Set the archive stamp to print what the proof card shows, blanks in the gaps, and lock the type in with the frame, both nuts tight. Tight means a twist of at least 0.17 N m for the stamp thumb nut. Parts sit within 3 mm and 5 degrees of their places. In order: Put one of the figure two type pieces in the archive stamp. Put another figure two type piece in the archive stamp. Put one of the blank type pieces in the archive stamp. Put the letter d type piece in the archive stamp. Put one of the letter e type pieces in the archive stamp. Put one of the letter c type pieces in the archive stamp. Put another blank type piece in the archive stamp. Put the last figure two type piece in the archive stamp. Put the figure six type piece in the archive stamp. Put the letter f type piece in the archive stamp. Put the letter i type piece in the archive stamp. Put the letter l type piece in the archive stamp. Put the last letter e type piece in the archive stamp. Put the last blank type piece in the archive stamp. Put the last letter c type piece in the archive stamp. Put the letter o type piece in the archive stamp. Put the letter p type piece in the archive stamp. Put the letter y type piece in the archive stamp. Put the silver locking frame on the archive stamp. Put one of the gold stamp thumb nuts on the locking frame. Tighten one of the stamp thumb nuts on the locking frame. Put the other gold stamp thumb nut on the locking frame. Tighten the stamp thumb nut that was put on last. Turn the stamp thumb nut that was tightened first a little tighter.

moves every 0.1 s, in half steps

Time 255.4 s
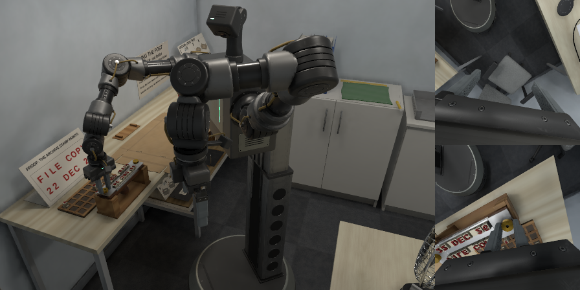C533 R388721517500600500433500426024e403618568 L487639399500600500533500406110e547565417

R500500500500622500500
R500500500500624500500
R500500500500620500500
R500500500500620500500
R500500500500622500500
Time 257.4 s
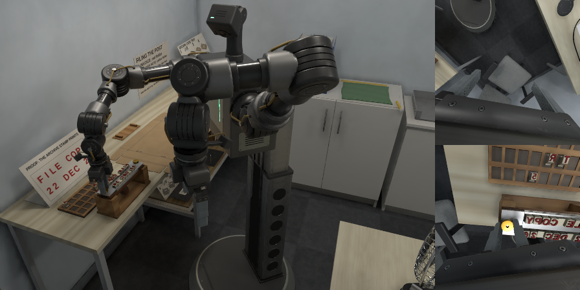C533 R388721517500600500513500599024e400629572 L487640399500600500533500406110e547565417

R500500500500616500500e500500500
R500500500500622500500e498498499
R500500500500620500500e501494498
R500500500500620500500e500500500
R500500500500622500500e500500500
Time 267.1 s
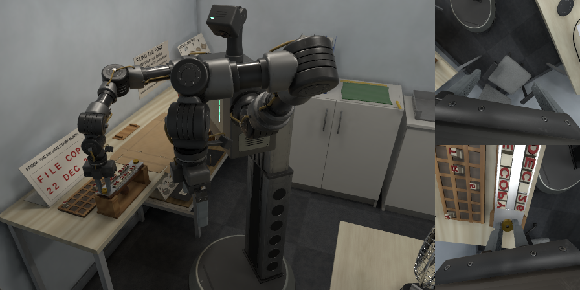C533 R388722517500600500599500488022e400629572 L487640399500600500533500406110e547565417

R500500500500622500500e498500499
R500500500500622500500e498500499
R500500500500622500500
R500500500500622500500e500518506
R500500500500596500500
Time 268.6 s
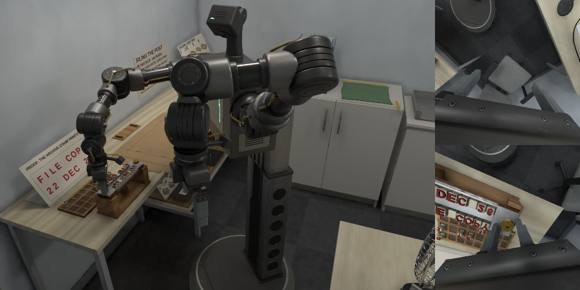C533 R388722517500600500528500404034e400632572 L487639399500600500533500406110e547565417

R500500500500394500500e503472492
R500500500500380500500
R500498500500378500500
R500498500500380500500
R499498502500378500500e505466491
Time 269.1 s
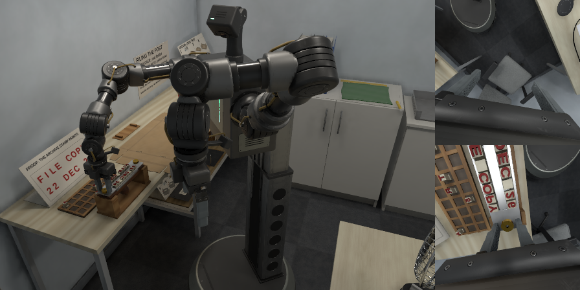C533 R388722517500600500597500474034e401626570 L487639399500600500533500406110e547565417

R499500502500378500500
R502500501500378500500
R502500501500378500500
R500498500500380500500e503488497
R498498499500380500500
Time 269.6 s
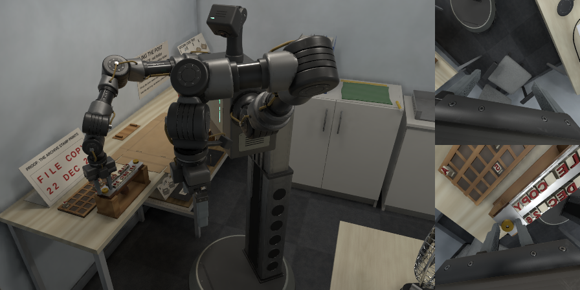C533 R388722517500600500570500571034e403619568 L487640399500600500533500406110e547565417

R500500500498378499500e499500502
R500500500498378499500e499498502
R501500503500380500500e500500500
R500500500499378502500e500500500
R500500500499378502500e500502500
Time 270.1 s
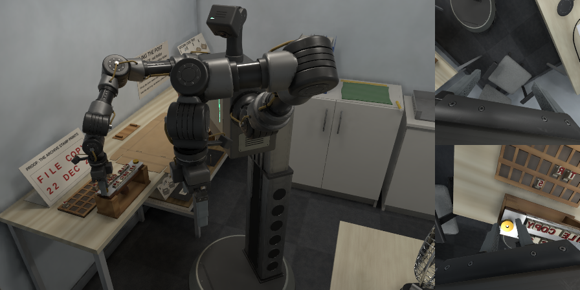C533 R388722517500600500474500597034e403619568 L487639399500600500533500406110e547565417

R500500500500378500500e500500500
R500500500500378500500e500500500
R499500502500378500500e500500500
R499500502500378500500e496506505
R500498500500378500500e499500502
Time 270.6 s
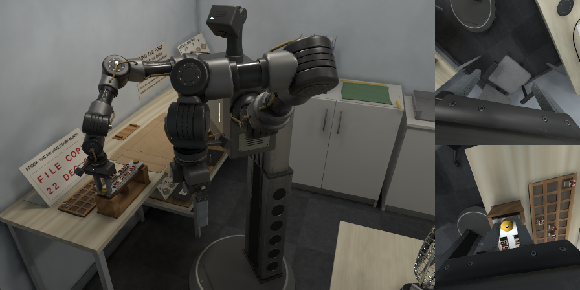C533 R388722517500600500403500526034e403619568 L487639399500600500533500406110e547565417

R500500500498378499500e500498500
R502502501500378500500e500500500
R500498500500378500500e500498500
R500500500500376500500e500500500
R500500500500378500500e499500502
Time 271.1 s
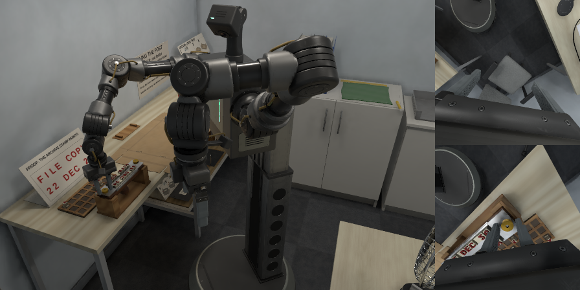C533 R388722517500600500430500429034e403619568 L487639399500600500533500406110e547565417

R500500500500378500500
R502500501500402500478
R500498500500446500500
hold
hold
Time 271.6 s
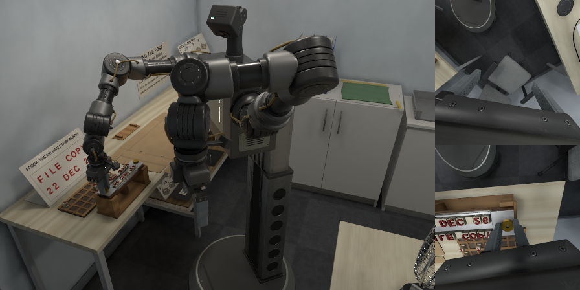C533 R388722517500600500477500403024e404617566 L487639399500600500533500406110e547565417

hold
hold
R499500502500526500500
R499500502500570500500
R499500502500604500500
R499500502500618500500
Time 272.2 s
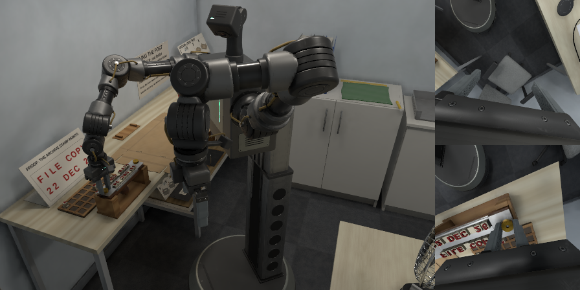C533 R388722517500600500441500419024e403620568 L487640399500600500533500406110e547565417

R499500502500622500500
R499500502500622500500
R499500502500622500500
R500500500500620500500
R499500502500604500500
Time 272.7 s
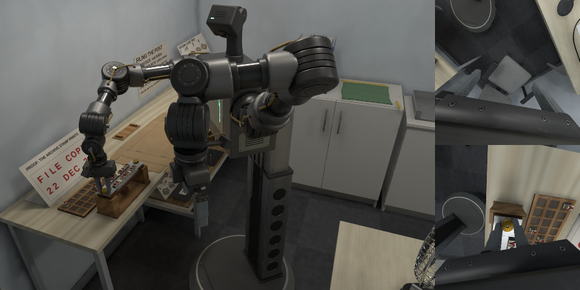C533 R388722517500600500400500510024e401627571 L487639399500600500533500406110e547565417

R499500502500576500500
R499500502500552500500
R499500502500542500500e500496500
R499500502500540500500
R499500502500540500500
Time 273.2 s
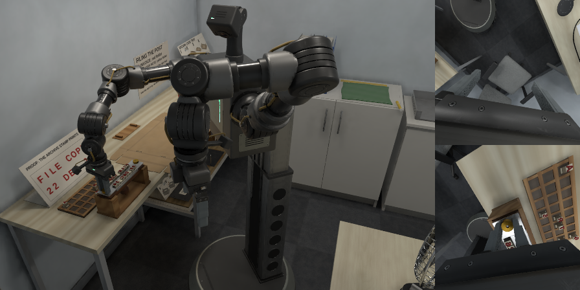C533 R388722517500600500418500557024e400629572 L487639399500600500533500406110e547565417

R499500502500540500500
R499500502500540500500e500498500
R499500502500540500500e499490497
R499500502500540500500
R499500502500540500500
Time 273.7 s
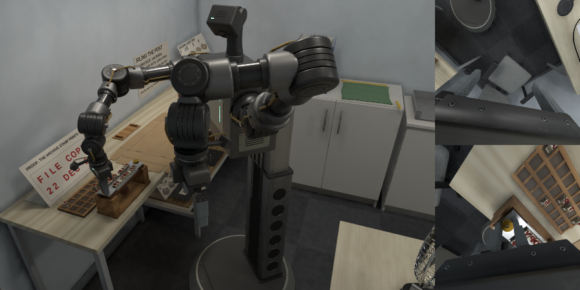C533 R388722517500600500443500582024e400629572 L487640399500600500533500406110e547565417

R499500502500540500500
R499500502500540500500e500500500
R499500502500540500500e499490497
R499500502500540500500
R499500502500540500500
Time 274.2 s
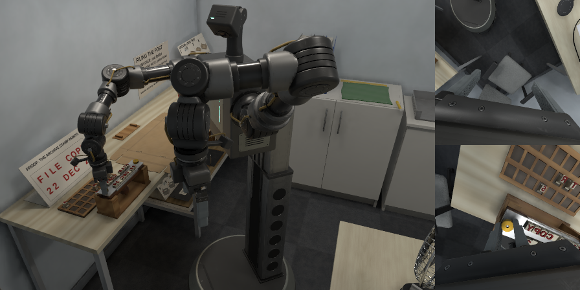C533 R388722517500600500474500597024e400629572 L487640399500600500533500406110e547565417

R499500502500540500500e498500499
R500500500500540500500e499492496
R499500502500540500500
R500500500500540500500
R499500502500538500500
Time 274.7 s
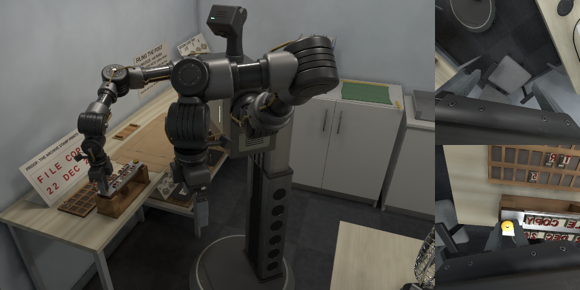C533 R388722517500600500509500600024e400630572 L487640399500600500533500406110e547565417

R500500500500540500500e501498498
R499500502500540500500e501490498
R499500502500540500500
R500500500500540500500
R500500500500542500500
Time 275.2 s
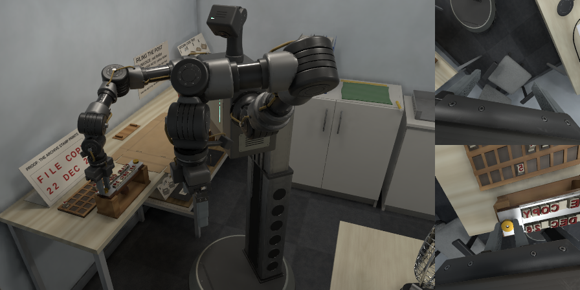C533 R388722517500600500542500591024e400630572 L487640399500600500533500406110e547565417

R500500500500540500500e499500497
R500500500500540500500e499488496
R500500500500540500500
R500500500500486500500e499508502
hold
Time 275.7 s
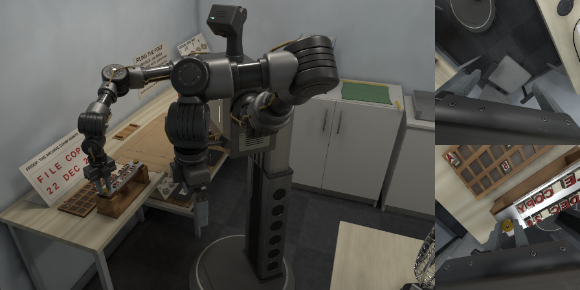C533 R388722517500600500562500579024e400630572 L487640399500600500533500406110e547565417

hold
hold
hold
R500500500500526500500e501492498
R500500500500550500500
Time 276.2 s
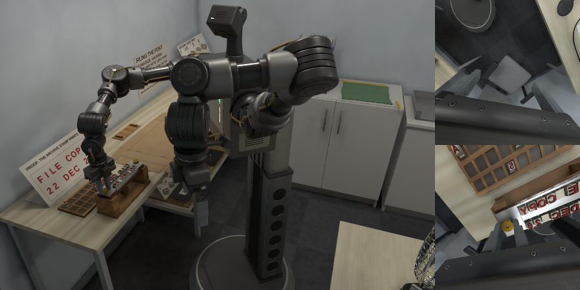C533 R388722517500600500559500581024e400630572 L487639399500600500533500406110e547565417

R500500500500544500500
hold
hold
hold
R500500500500528500500e499494497
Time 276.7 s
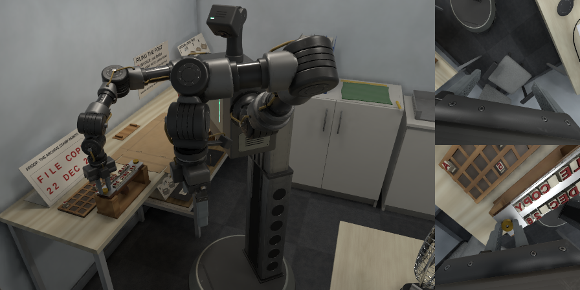C533 R388722517500600500574500568023e400630572 L487639399500600500533500406110e547565417

R500500500500552500500e499490497
R500500500500542500500
hold
R500500500500504500500
hold
R500500500500502500500
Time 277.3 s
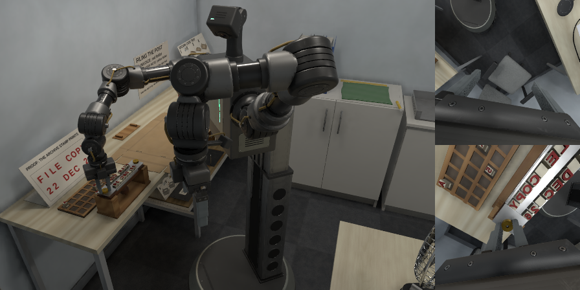C533 R388722517500600500588500548022e400629572 L487639399500600500533500406110e547565418

R500500500500516500500
R500500500500542500500e498500499
R500500500500550500500e499492497
R500500500500532500500
hold
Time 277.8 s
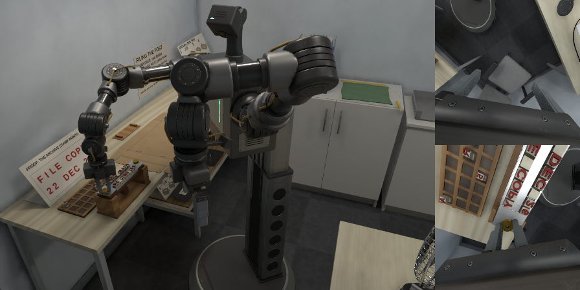C533 R388722517500600500597500525022e401628571 L487639399500600500533500406110e547565417

hold
hold
R500500500500502500515
R500496500500502500517
R500478500500500500500
R501458504500492500500
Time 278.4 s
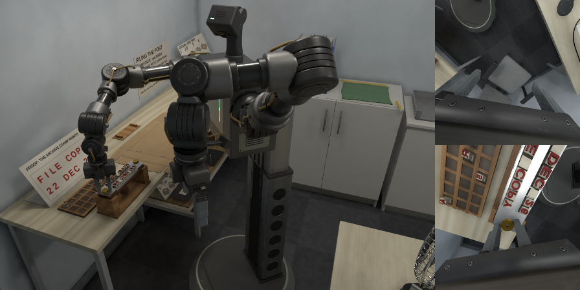C533 R388721517500600500597500525036e400628572 L487639399500600500533500406110e547565417

R508454520500460500500
R515464537500426500500
R518480548500406500500
R518492552500400500500e491464541
R519500551501398498500e493464540
